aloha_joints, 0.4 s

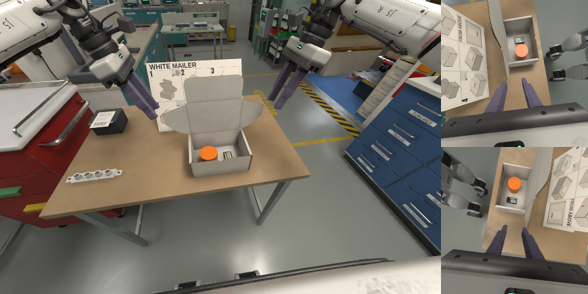R joints 103 39 -90 62 -68 96 -68, 566 -246 238, -3 30 -95, 100 6 -1, 41. L joints 99 31 -83 67 -73 92 -49, 570 148 234, 1 -32 -95, -100 -4 1, 41. Torso joints 338. Base. Head -7 48. Camera 148 -10 506, 66 -8 -74, -13 -99 0
[1.724, 0.546, -1.445, 1.166, -1.277, 1.609, -0.860, 0.32, 1.798, 0.680, -1.569, 1.075, -1.188, 1.681, -1.180, 0.32, 0.338, 0.000, 0.000, 0.000, -0.126, 0.838]

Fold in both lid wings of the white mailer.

[1.720, 0.481, -1.452, 1.042, -1.298, 1.610, -0.924, 0.32, 1.769, 0.528, -1.572, 0.792, -1.213, 1.685, -1.297, 0.32, 0.338, 0.000, 0.000, 0.000, -0.126, 0.838]
